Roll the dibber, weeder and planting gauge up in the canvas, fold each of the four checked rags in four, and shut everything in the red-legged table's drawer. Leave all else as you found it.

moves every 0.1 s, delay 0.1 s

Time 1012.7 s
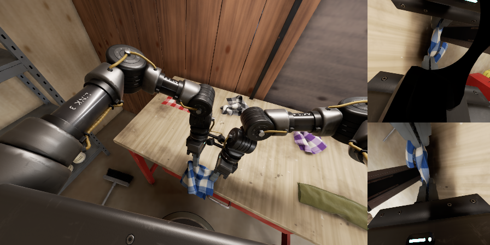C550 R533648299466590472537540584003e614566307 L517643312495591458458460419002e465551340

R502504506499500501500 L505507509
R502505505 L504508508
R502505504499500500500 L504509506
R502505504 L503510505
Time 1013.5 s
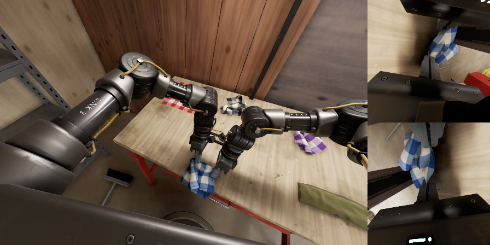C550 R535652303465589470536542583003e614568307 L520650317494590457457458420002e471556339

R501503502 L502506502
L501504502
R501502501
hold
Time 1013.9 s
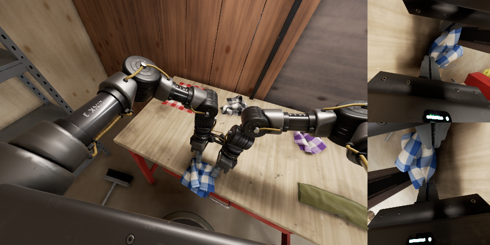C550 R535653304465589470536542583004e614569307 L520652318494590457457458420002e472557338

hold
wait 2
R501502501502500499500
R501502501503500499510 L500500501502500499510
R501502502505501497505 L500500502504499498506
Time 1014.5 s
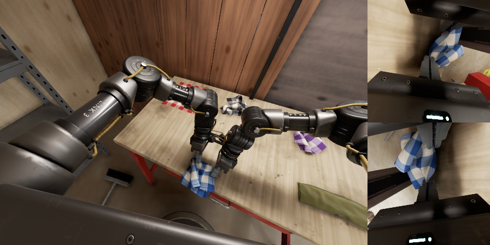C550 R535653304465589471536541584007e614568307 L520652319494590458457459419002e471557339

R501501503507501496507 L501500503506499497511
R501499503508501496500e497492503 L502499503508499496500e492492504
R502499503509501496512 L502499502510500495514
R502500503510501495500 L502499503510500495500
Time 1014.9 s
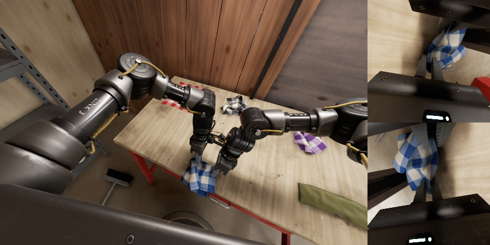C550 R536653305470594482539530587022e613566308 L521652320499595468456471415020e468555340

R502500504510501495507 L502499504510499495507
R502499504509501495500 L502500504509499496500
R502499505508501495500 L501500504508499496500
R503500507507501496500 L502500504507500496500
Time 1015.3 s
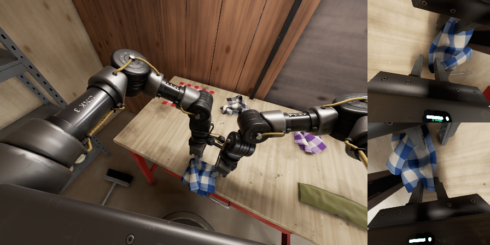C550 R537653307477597495542515589029e610564309 L522652321506598480456485412027e464553341

R504500508506500497500 L502500505506500497500
R505500510504500498500 L503500506504499498500
R506500512503500499503 L503500506503499499503
R507500513503501499500 L503500506503500499500
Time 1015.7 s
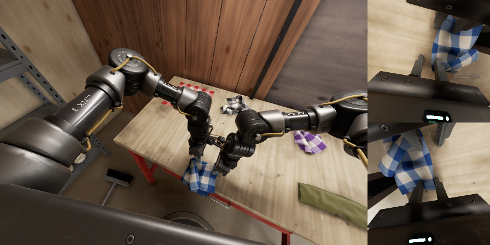C550 R539653311480598501543508590029e610563310 L523652324509599487456492410028e464553341

R507500512503501499504 L503501507503500499500
R506500512503500499500 L502501507503500499500
R506500512502500499500 L502500506502500499500
R506500512502500498500 L502499506502500498500
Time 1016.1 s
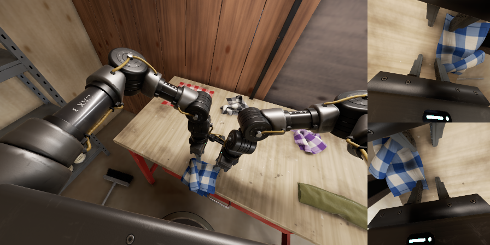C550 R541653316481598505543504590033e611563309 L524652326510599491456496410030e464553341

R507499512502500498500 L502498507502500499500
R508495510502499498500 L501496507502501499503
R510491507501499498503 L500492508502501500500
R513487503500498497500e503482500 L497487508502502501500
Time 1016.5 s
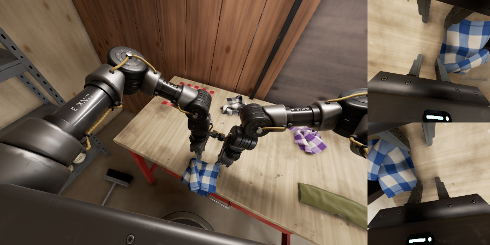C550 R545651320484598507543501590033e612560309 L524651329512599493455499411033e463551341

R514482500500497496500e503479500 L495483509502503501500
R514479499499497496500e504479499 L494481509502503501500
R515479498499497496500e506480498 L494480509501503502503
R514480499499497497500 L495481507501503502500
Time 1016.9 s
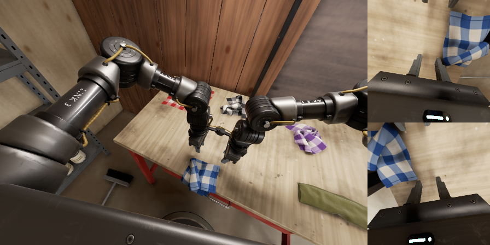C550 R551644320489599506539499592036e614552308 L522643333510599495452501413036e462545341

R513483498499497497500 L496484507501503501500
R509488499499498498500 L497489505501502501500
R505492500499499498500 L497492503
hold
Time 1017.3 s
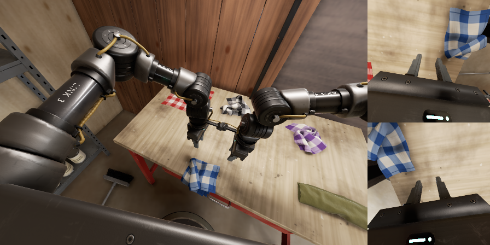C550 R555638320492600504536499593036e616547307 L521638335508600496449501414036e461540341

R500499500 L500499501500501500500
L500500501
hold
hold
R502499500 L500500497
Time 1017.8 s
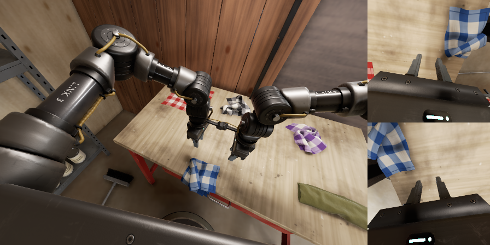C550 R555638320492600504536499593036e615546307 L520638335508600496448501414036e461540341

R505499501500500499500 L501501493500499501491
R509498501499500499500 L502502486
R513498502499500498503 L503503481501499502483
R517497503499500498500 L504504476501498502500e515500496
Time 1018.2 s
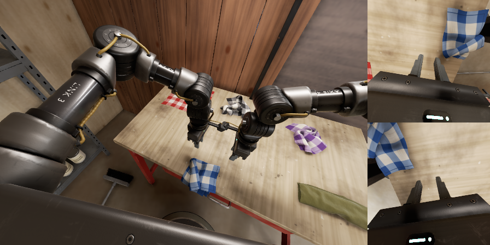C550 R557637320493600503536500593036e617546306 L521638332507600496449500414020e463541340

R519497503499500497500 L504504473501498503491
R520497503499500497500 L504504471501498503500
R519497503499500497500 L505504471502498503491
R518497503498500498500 L504506472
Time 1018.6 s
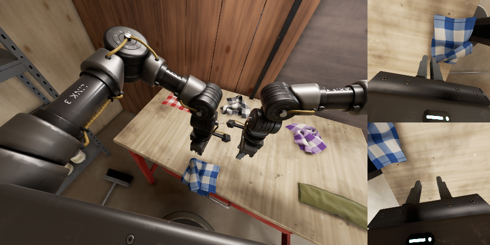C550 R565636322497600502536499593039e621544304 L523640321503600499452500412002e471541338

R516498503499500498500 L504507473501499502500
R512499502499500498500 L504508475500498502500
R507499501 L505509477500498501500
R503499500 L504510479500498501500
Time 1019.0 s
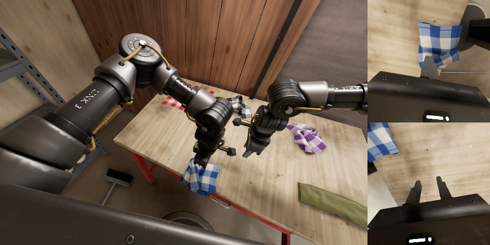C550 R571635323500600500536500593039e623543302 L525643310500600500454500411000e478545336

L504511481
R500500500 L504511484500499500500e513508494
L502511487500499500500
L501511492500499500500
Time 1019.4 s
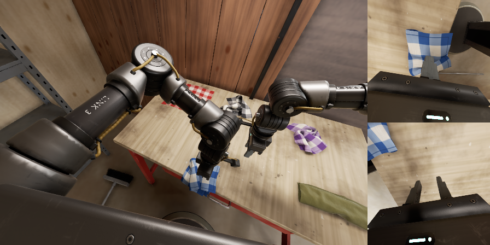C550 R572635323500600500536500593039e623543302 L526647302500600500455500411000e484548333

L500511496
L498510500
L495508502
L493506503
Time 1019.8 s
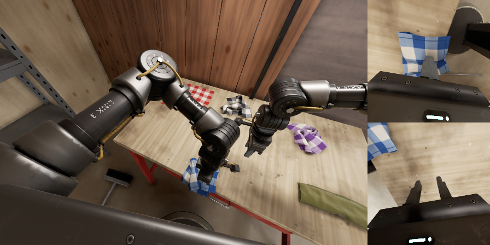C550 R572635323500600500536500593039e623543302 L526652301500600500456500410000e484552333

L491503504
L489501505
L488500506
L488499506
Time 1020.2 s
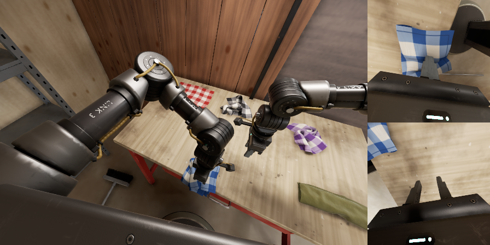C550 R572635323500600500536500593039e623543302 L522653303500600500456500410000e480553335

L488499507
L487499507
L487499506
L487499507
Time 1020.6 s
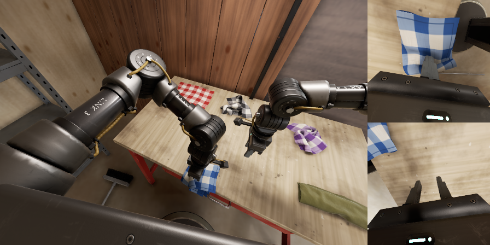C550 R572635323500600500536500593039e623543302 L517653306500600500456500410000e475552337

L487500508
L486500508
L486500507e486496505
L486499508e487495504
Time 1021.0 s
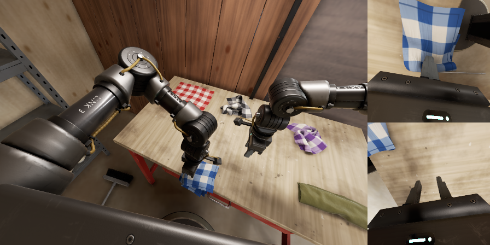C550 R572635323500600500536500593039e623543302 L511652309500600500456500410000e469551339

L486499508e486495504
L486499508
L486499508
L486499509
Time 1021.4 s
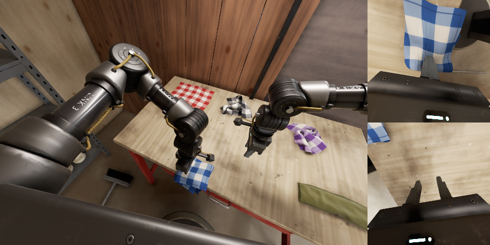C550 R572635323500600500536500593039e623543302 L506652312500600500456500410000e463550341

L485498510500501500510
L486495512500505500508
L487492515500508500517
L488488518500511500500
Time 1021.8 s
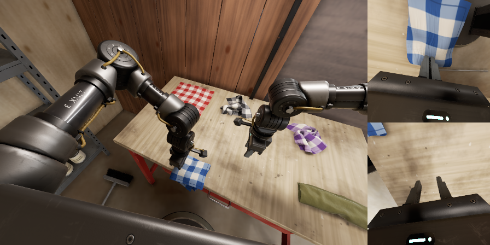C550 R572635323500600500536500593039e623543302 L500651317500600500452500412006e455547343

L488484521500514500519
L488482523500516500500
L489482523500517500511
L490484521500515500500
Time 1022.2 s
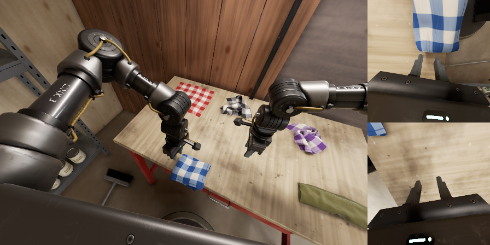C550 R572635323500600500536500593039e623543302 L495644326500600500435500424035e446540343

L492486518500513500500
L494490513500510500500
L496493509500506500500
hold
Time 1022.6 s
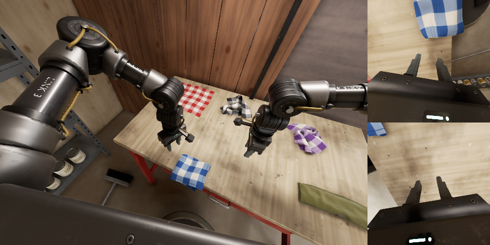C550 R572635323500600500536500593039e623543302 L492639332500600500423500436040e441536342

hold
hold
L500500504501502500500
L500499510502504500510e502495499
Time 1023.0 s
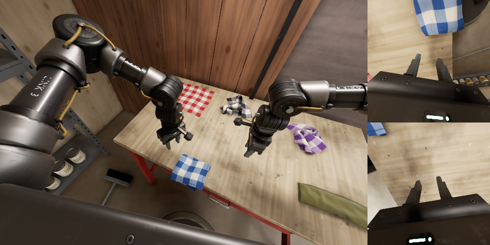C550 R572635323500600500536500593039e623543302 L492639333500600500422500438040e441536343

L501499519502508499500
L501498527503511499520
L501498534504514499500
L502497539505515499510
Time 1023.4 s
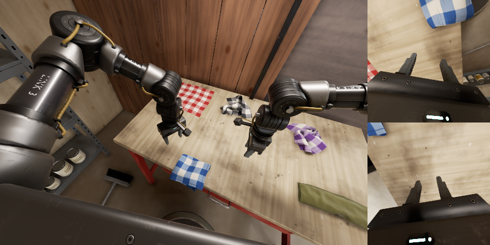C550 R572635323500600500536500593039e623543302 L492638344502600504414503450060e440534342

L502497542505517499500
L502497543505517499510e500495499
L502498542505517499500
L502498542506517499510
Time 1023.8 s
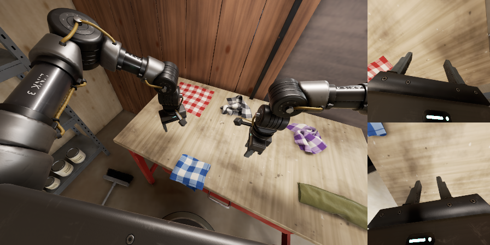C550 R572635323500600500536500593039e623543302 L493637361504599510404507472080e440533342

L502499542506517499500
L502501542506517500504e502510502
L504504540506517501500e505513502
L505507538506517501505
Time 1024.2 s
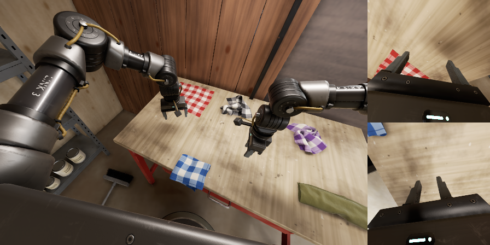C550 R572635323500600500536500593039e623543302 L494638378508598516400508497094e442536343

L506510538506517501500e510519502
L507511538506517501505
L507513537507516501500
L507512536507516502505e518522500
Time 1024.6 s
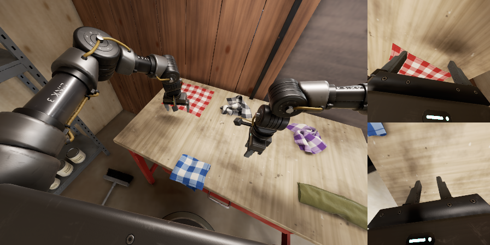C550 R572635323500600500536500593039e623543302 L497642394511597522402506521104e448544343

L506513534506515502500e518527499
L507513532506514502500e520529498
L505513525505511501500e516527498
L504513517503507501500e516525496
